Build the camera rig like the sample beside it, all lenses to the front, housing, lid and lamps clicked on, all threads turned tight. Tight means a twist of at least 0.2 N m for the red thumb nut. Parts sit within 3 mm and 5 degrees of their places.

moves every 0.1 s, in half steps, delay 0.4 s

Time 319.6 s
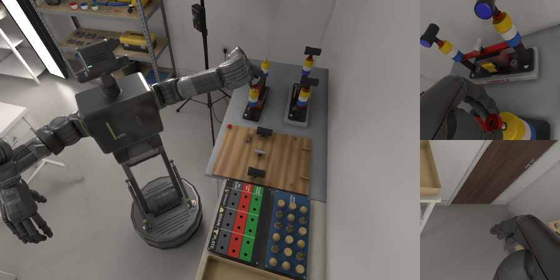C553 R374670314500600500547500412096t515488623i521606624m504606625r487607622l472604602e303673338 L548720508500600502405501470016t515470624i523439625m505439625r490457555l478458551e515641433

L500506500501530498500
L498500499500562500500
L500500500500590500500e519498583
L500500500500606500500t501474490m501513494
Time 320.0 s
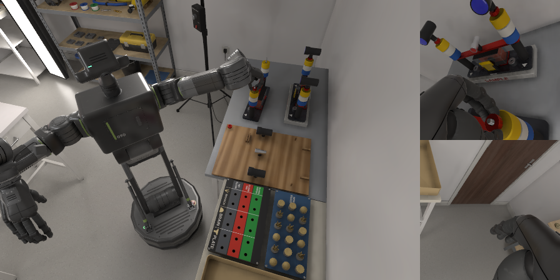C553 R374670314500600500547500412096t515488623i521606624m504606625r487607622l472604602e303673338 L548723508500600502405501470016t515470624i523439625m505439625r490457555l478458551e516643434

L499500502500616500500
L499500502500616500500
L499500502498602499500
L499498502498580499500
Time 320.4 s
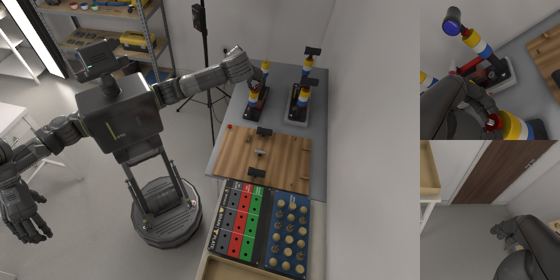C553 R374670314500600500547500412096t515488623i521606624m504606625r487607622l472604602e303673338 L549724508501600502401501517016t515471624i523440625m505439625r490457555l478458551e518643444

L499498502500548500500
hold
L500500500500504500500
hold
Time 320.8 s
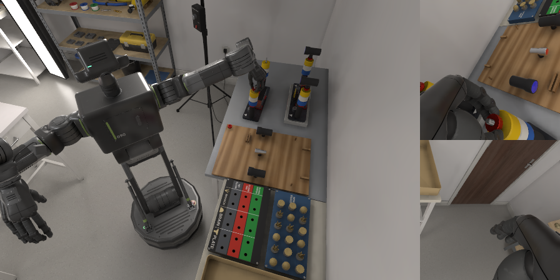C553 R374670314500600500547500412096t515488623i521606624m504606625r487607622l472604602e303673338 L549724508502600500441501581017t515471624i523440625m507439625r490457555l478458551e522648460

L501500503500494500500t501480494i499511496m499510496e496492503
L501500503502470501500t500493499i500504499m500503499
L500502500502442501500t500501500i500499500m500499500
L500504500501412503500t500501500i499499500
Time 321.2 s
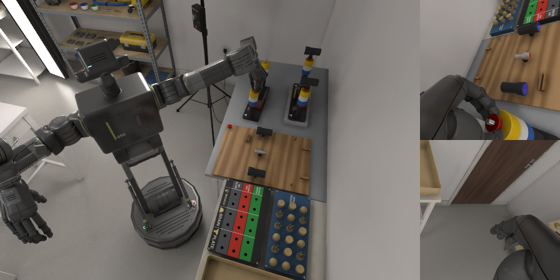C553 R374670314500600500547500412096t515488623i521606624m504606625r487607622l472604602e303673338 L548724508502600500454501589017t515471624i523440625m507439625r490457555l478458551e523650463

L502504501500394504500t501502500i499498500m500499500
L502504501499388502500t501502500i499498500m500498500
L498502499500388500500t501504500i499497500m500496500e480482414
L497500496500388500500
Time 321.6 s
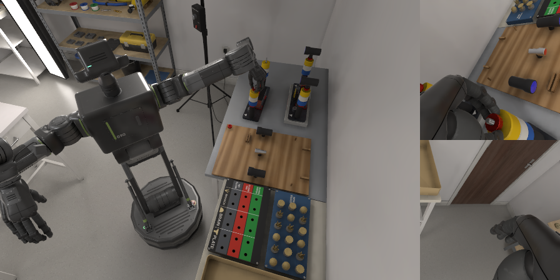C553 R374670314500600500547500412096t515488623i521606624m504606625r487607622l472604602e303673338 L549724508502600500431501572020t514472624i524438625m507437625r490457555l478458551e522647461

L499500497501388503500i500496500
L501500498501394503500e473506406
L501502498501398503500e467492428
L500500500500410500500i500498500e468482453
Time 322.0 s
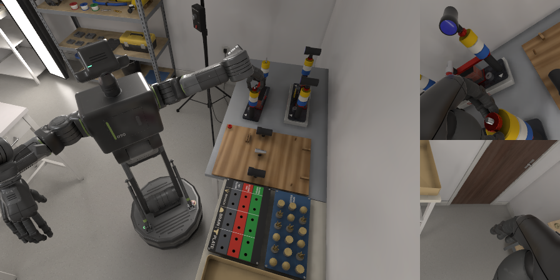C553 R374670314500600500547500412096t515488623i521606624m504606625r487607622l472604602e303673338 L549725508500600500400500500026t515475624i523436625m507434625r490457555l478458551e519644446

L502500501500428500500
L504500502502442501500
L504500502502444501500i500501500e511582441
L502500501500436500500e521628435
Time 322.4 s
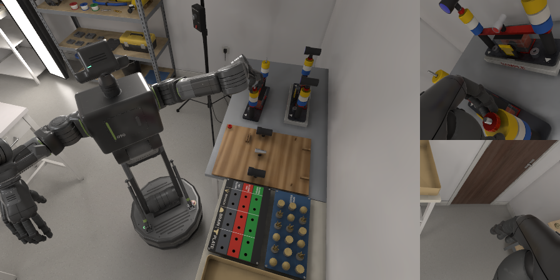C553 R374670314500600500547500412096t515488623i521606624m504606625r487607622l472604602e303673338 L548725507499600499427499431028t515476624i523434625m507433625r490457555l478458551e513643428

L500500500500432500500t500497500i501500500m499501500r501503510l501503508
L498500499500450500500t500495500i501503500m499504500r501503511l501503509
Lt500495500
L499500502498520499500t500495500i500503501
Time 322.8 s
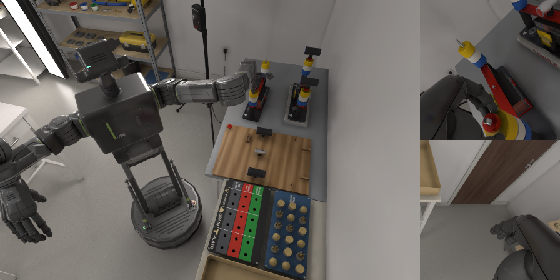C553 R374670314500600500547500412096t515488623i521606624m504606625r487607622l472604602e303673338 L549725508500600500463500407029t515477624i523433625m507433625r490457555l478458551e512649419

L499500502498554499500t500498499i500499500m500501500
L498500499498568499500t500490497i499502499m500503498r500500498l500499499
L497500501498566499500t501484495i499506498m500507497r500500497l501500497
L499500502500564500500t500482495i499508498m500509497l501500497e498440548
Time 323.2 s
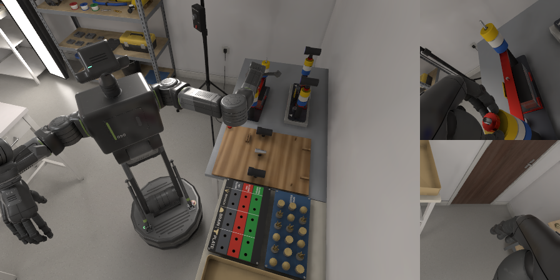C553 R374670314500600500547500412096t515488623i521606624m504606625r487607622l472604602e303673338 L549725508499600501490501401022t515473625i524435625m506435625r491460566l479461559e514667412

L499500502500566500500r500500497l501500497
L499500502500576500500t499483495m500509497r500500497
L501500503501584498500l500500498
L501500503501596498500r499500497l500500498
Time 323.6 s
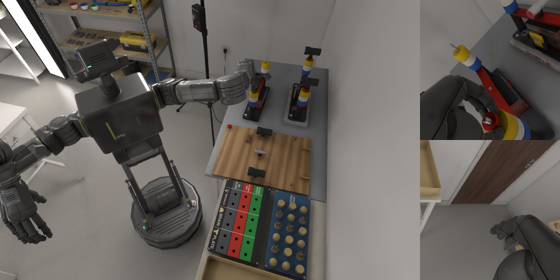C553 R374670314500600500547500412096t515488623i521606624m504606625r487607622l472604602e303673338 L549725507500600499447499416018t517469624i523437624m506436624r491460564l479461558e512648420

L501498503501606498500
L501500503500614500500t498483494r500499497l500499498e527502603
L503500504500614500500
L503498504498614499500
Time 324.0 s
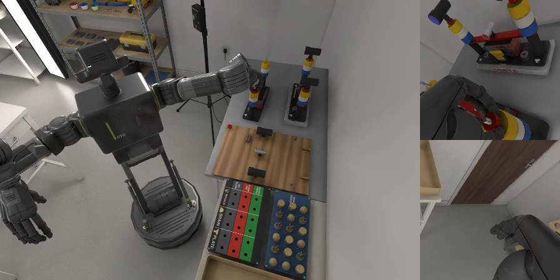C553 R374670314500600500547500412096t515488623i521606624m504606625r487607622l472604602e303673338 L548725507499600500410500456017t517469624i523438624m506437625r491460561l479461555e515644430

L501498503498612499500t497483494r499499498l500499499
L503498504498602499500
L504498502500586500500t497485495i499505498
L502498501500536500500t498493498i500503499m500504498r501500500
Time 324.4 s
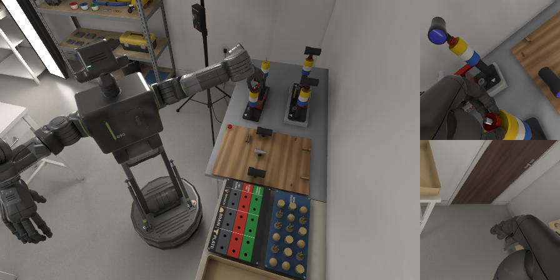C553 R374670314500600500547500412096t515488623i521606624m504606625r487607622l472604602e303673338 L548725508499600501406499535017t518470624i524438624m507437625r490459558l479460552e520645448

L502498501500476500500t500501500i500501500m500500499r501500501l500501501
L503498499500428500500i500499500m500499500e490476466
L501500498500400500500t500502500i499499500m500499500
L499500497500388500500t500502500i499498500m500498500
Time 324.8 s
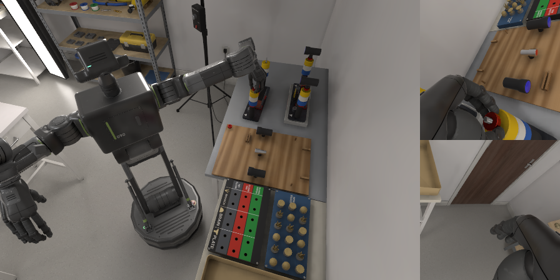C553 R374670314500600500547500412096t515488623i521606624m504606625r487607622l472604602e303673338 L548725508500600500447500585017t518469624i524437625m507437625r490459556l478459552e523650461

L499500497499388502500i500498500
L500500496499388502500i500499500m500498500e477488406
L498500495502386501500
L498500495502390501500t502500500
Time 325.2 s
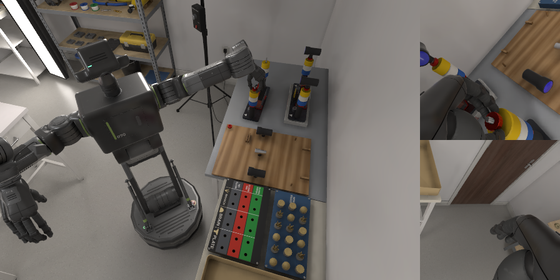C553 R374670314500600500547500412096t515488623i521606624m504606625r487607622l472604602e303673338 L549725508501600500411500545022t517472624i524435625m507436625r491459557l478460552e522647456

L500500496501394503500i500501500e468502415
L501500498499408502500e468484446
L501500498502424501500
L502500501502436501500
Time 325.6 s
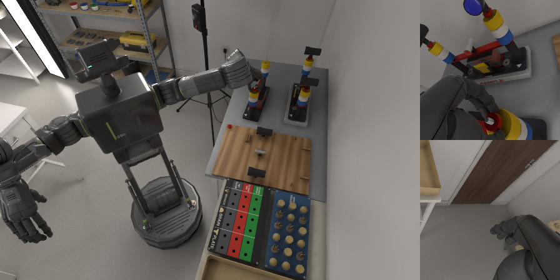C553 R374670314500600500547500412096t515488623i521606624m504606625r487607622l472604602e304673337 L548725508500600500406500467025t517473624i524434625m507433625r491459557l478460552e517644437

L502500501502440501500e506568447
L502500501500436500500i500499500e517614439
L500500500500430500500t497500501i500499501r500501504l501501504
L500500500500446500500t497496501i500502501m500504501r499501509l501501507
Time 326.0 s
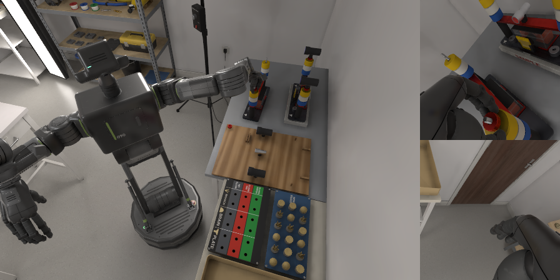C553 R374670314500600500547500412096t515488623i521606624m504606625r487607622l472604602e303673338 L548725507500600499443499418024t518474624i524435625m507433625r491459557l478460552e511643424

L499500502500474500500t497496500
L499500502498512499500t499498499i500499500m499500500
L500502500498548499500t500492498i500502499m499501499r500499500
L498500499498566499500t501485496i499505498m499504498r500500497l500500498
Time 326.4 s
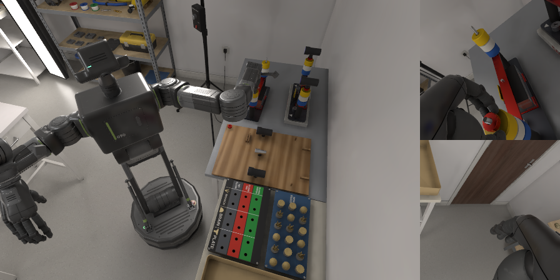C553 R374670314500600500547500412096t515488623i521606624m504606625r487607622l472604602e303673338 L549725507500600500485500401024t517474625i524435625m507433625r491459560l479461555e514662413

L497500501500566500500t501480494i499508498m500508497l501500497
L496500503500562500500t500485495m500507497r500500497e498442544
L496500503500564500500t499483494i499508497m500508496r500500497l501499497
L498500504500574500500r500500497
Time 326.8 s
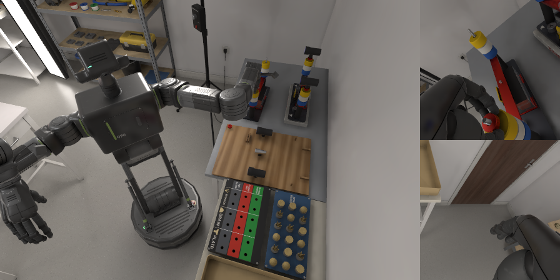C553 R374670314500600500547500412096t515488623i521606624m504606625r487607622l472604602e303673338 L549725507500600500470500405019t516471624i524437625m506435625r490459566l479461559e513661414

L498500504499582497500m500508497r500500497l500500498
L500500504499592497500r500499497l500500498
L500498504501604498500
L502498505501612498500t498484494i499507498r500499497l500499498
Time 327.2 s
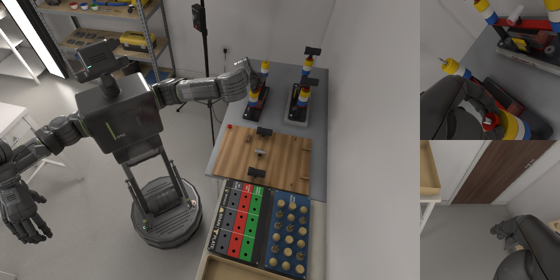C553 R374670314500600500547500412096t515488623i521606624m504606625r487607622l472604602e303673338 L549725507499600500430499429016t518468624i524438625m506436624r490460562l479460555e513647422

L502498505499616497500e525504604
L502498505498614499500
L503498504498614499500t497483494m500506497r500499499l500499499
L503498504499606497500
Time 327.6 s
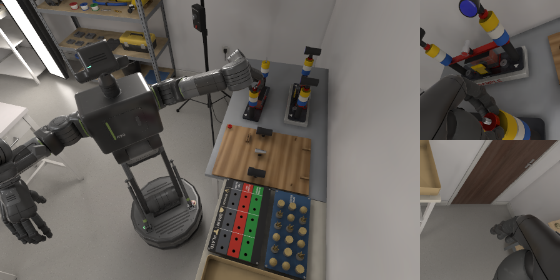C553 R374670314500600500547500412096t515488623i521606624m504606625r487607622l472604602e303673338 L548725507499600501401499490017t518469624i524438624m506436624r490459558l479460553e518646436

L503498504499590497500
L504498502498562499500
L504498502500532500500t496484495m500507497r499499499
hold
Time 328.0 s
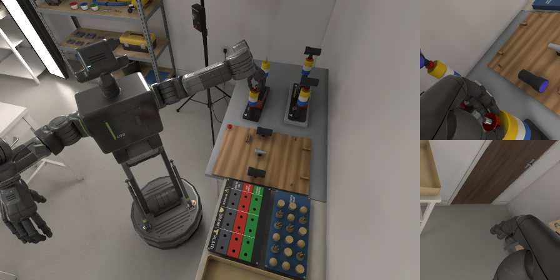C553 R374670314500600500547500412096t515488623i521606624m504606625r487607622l472604602e303673338 L548725508499600501424499566017t518469624i524438624m506436624r490458556l478459551e522649455

L504498500
hold
hold
L506498501499470497500t498492498i499504499m500504499
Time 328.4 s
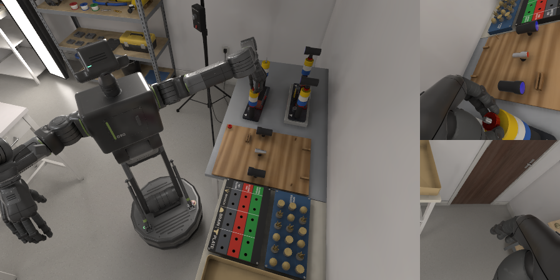C553 R374670314500600500547500412096t515488623i521606624m504606625r487607622l472604602e303673338 L548725508499600500453499588017t518468624i524437625m506436624r490457556l478459551e524652462

L506498501501438498500t500501500i500501500m500501500
L504500500501412498500i500499500m500499500e488472456
L503500499500396500500t501501500i500498500m500498500
L501500498500388500500t501501500i500497500m500497500
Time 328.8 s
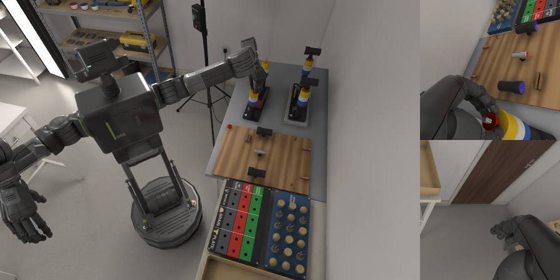C553 R374670314500600500547500412096t515488623i521606624m504606625r487607622l472604602e303673338 L548725508499600500452499588017t517469624i524437625m507436624r490457556l478458551e524652462

L501500498500386500500m500498500
L502500496500386500500m500500499e476490404
L500500496500388500500m500501500
L501500494500390500500t503499500
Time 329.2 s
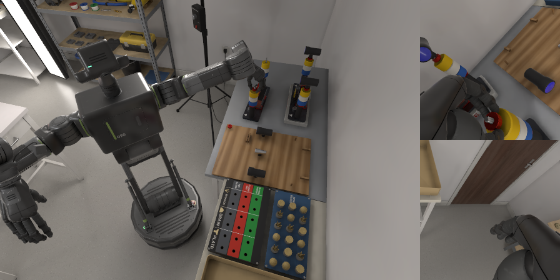C553 R374670314500600500547500412096t515488623i521606624m504606625r487607622l472604602e304673337 L548725508500600500408500540022t516471624i525435625m507434625r490457556l478458551e522648454

L500502496500394500500t503499499e466494421
L502502496502410501500e468484448
L503500499502426501500t503499500
L504500502502436501500t500500501e494534457
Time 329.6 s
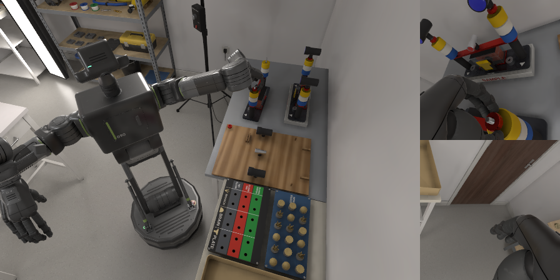C553 R374670314500600500547500412096t515488623i521606624m504606625r487607622l472604602e304673338 L548725508499600500408499462024t515472624i524434625m507433624r490457556l478458551e518646435

L504500502500438500500e510588445
L503500499500434500500t499500500i499500500e515620443
L500500500502436501500t498501500i499501500m500502500r500503510l501502509
L500500500500456500500i499503501m500504501
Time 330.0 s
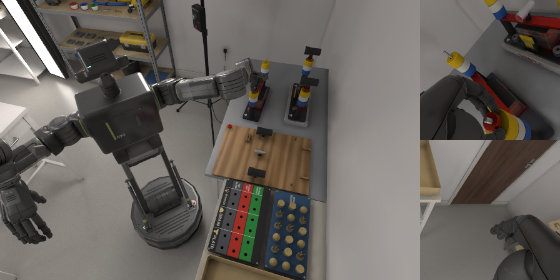C553 R374670314500600500547500412096t515488623i521606624m504606625r487607622l472604602e303673338 L548725508500600499446499416023t518472624i524434625m507433625r490457556l478458551e512645423

L499500502500486500500
L499500502498528499500t499500500i500499500m499500500
L500502500496558498500t500491498i500501499m499502498r500500499l500500499
L498502499498568499500t501484496i499505498m499505497r500500497l500500497
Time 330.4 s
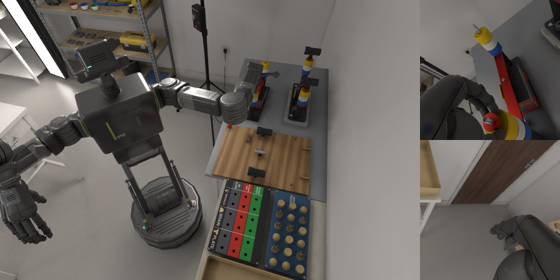C553 R374670314500600500547500412096t515488623i521606624m504606625r487607622l472604602e303673338 L549725507499600501487500401023t516473624i524435625m507435625r490460561l479460556e514665413

L497502501501566498500t501481495i499508498m500508497l501500497e494422544
L499500502501564498500t500483495r500500497l501499497
L499500502500570500500t499483495i499509498m500509497r500500497e514480545
L501500503500582500500l500500498
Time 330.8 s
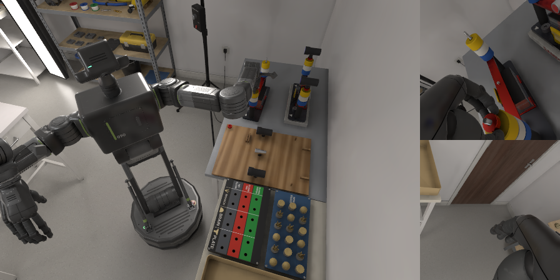C553 R374670314500600500547500412096t515488623i521606624m504606625r487607622l472604602e303673338 L549725508499600499465499406020t516471624i523436625m506436625r490460565l478461559e513659414

L501500503500590500500r500499497l500500498
L501500503498600499500
L501500503498610499500t498482494m500507497r500499497l500499498
L501500503499614497500
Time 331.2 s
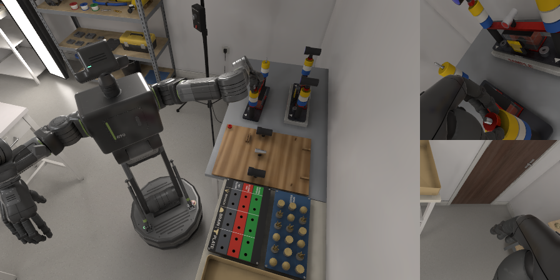C553 R374670314500600500547500412096t515488623i521606624m504606625r487607622l472604602e303673338 L548725507499600500424499434018t517470624i523437625m506437625r490460561l479460556e514648423

L501500503501614498500e520508599
L501500503500612500500t497483494i499507497r500499499l500499498
L501500503500608500500
L502500501498596499500
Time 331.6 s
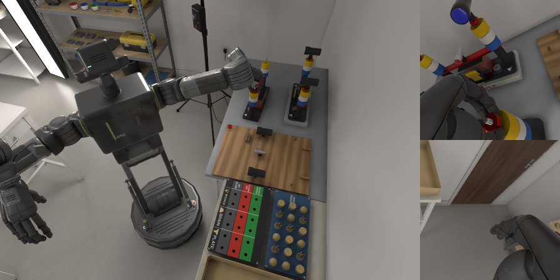C553 R374670314500600500547500412096t515488623i521606624m504606625r487607622l472604602e303673338 L548725508499600500400499503017t517470624i523438625m506438625r490459558l478459553e520647439

L502500501498570499500t497488496i499506498m500505498e503510544
L502500501500512500500t499497500i500502500m500502500
L503500499500454500500t500501500i500499500m500499500l500500501
L503500499502414501500t500502500e490474457
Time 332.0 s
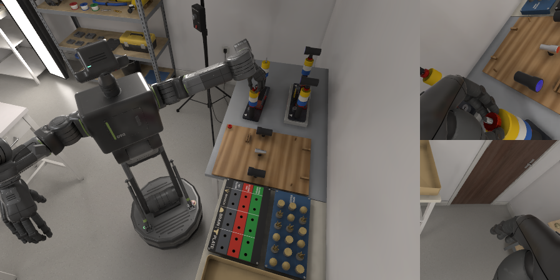C553 R374670314500600500547500412096t515488623i521606624m504606625r487607622l472604602e303673338 L548725508500600501431500573017t517470624i524437625m506438625r490458557l478458551e523650457

L501500498499396502500t500502500i499498500m500498500
L499500497499386502500t501502500i500498500m500497500
L499500497500386500500i500498500
L500500496500386500500
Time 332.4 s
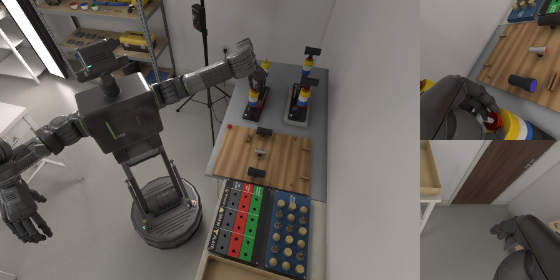C553 R374670314500600500547500412096t515488623i521606624m504606625r487607622l472604602e303673338 L549725508501600500430500571020t517471624i524435625m506437625r490458557l478458551e523651459

L498500495500386500500e470498398
L500500496500392500500
L499500497501396503500i500501500e465492427
L500500500501412503500
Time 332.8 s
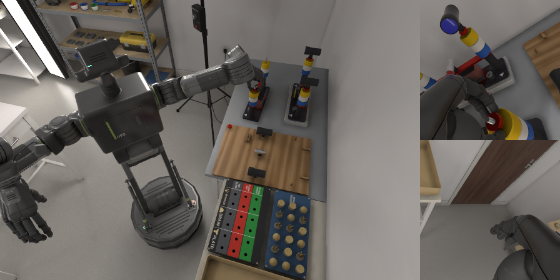C553 R374670314500600500547500412096t515488623i521606624m504606625r487607622l472604602e303673338 L549725508500600500400500499025t516474624i524433625m506434625r490458557l477458552e520646445

L500500500502428501500
L502500501503438499500e494538457
L502500501500438500500e509590442
L503500499500434500500i499502500
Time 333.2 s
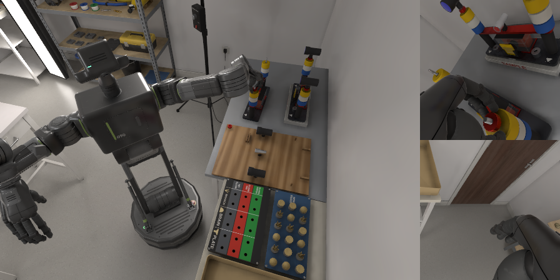C553 R374670314500600500547500412096t515488623i521606624m504606625r487607622l472604602e303673338 L548725508499600499428499430026t517475624i524432625m506434624r490458557l477458552e514645426

L502500501502436501500t498500500i500499500m501502501r500502509l501503508
L500500500500458500500t498495499i500502500m501501500
L499500502500490500500t499488498i499505499m500504499r500500505l501501504
L500500500498530499500t501481495i499509498m499506497r500499498l501499497
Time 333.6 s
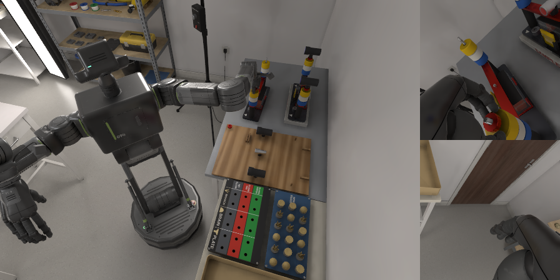C553 R374670314500600500547500412096t515488623i521606624m504606625r487607622l472604602e303673338 L548725508500600500467500406026t517475624i524433625m506434625r490458557l477458552e512653417

L500500500498558499500t501481494m499507497r500500497l501499497
L498498499498568499500i499510497r500500497l501499498
L499500502500566500500t502482495m500505498r500500497l500500498e496428545
L499500502500566500500t501488497i498508498m501502499e506466538
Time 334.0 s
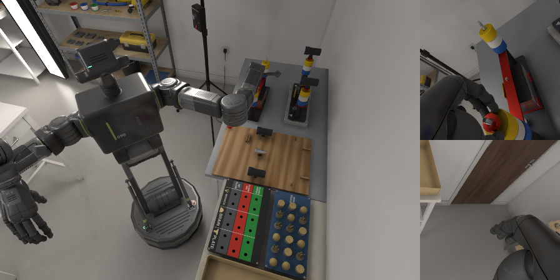C553 R374670314500600500547500412096t515488623i521606624m504606625r487607622l472604602e303673338 L549725508499600501487501401025t515474624i524432626m506436624r490460564l478461558e514667412

L500500500500574500500r500499497l500500498
L502500501500582500500t500487496m501503499l500499498
L502500501501592498500m500503499r500499498l500499498
L502498501501602498500t500485496i499509498m500504499r500499498l500499498
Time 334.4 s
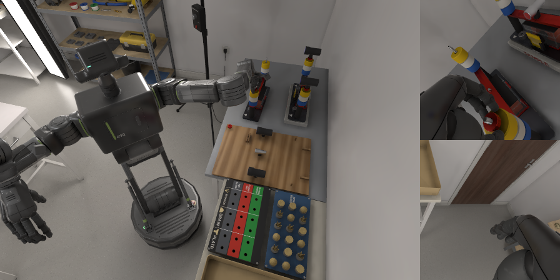C553 R374670314500600500547500412096t515488623i521606624m504606625r487607622l472604602e303673338 L548725508500600500443499417024t516473624i524431625m505437624r490460560l479460555e512649419

L502498501501612498500
L502498501500614500500t501485496r499499499e525502599
L501500498500614500500t501483495i499510497m500504498r499499499
L501500498500614500500t501482494
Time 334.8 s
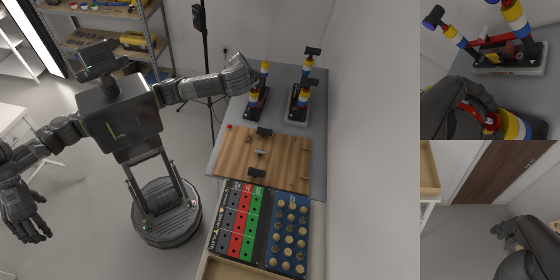C553 R374670314500600500547500412096t515488623i521606624m504606625r487607622l472604602e303673338 L548725508500600500406500465024t515473624i524431626m506437624r490458557l478459552e517647430

L499498497500608500500
L499498497500596500500
L499498497498574499500t501483495
L497498496498538499500
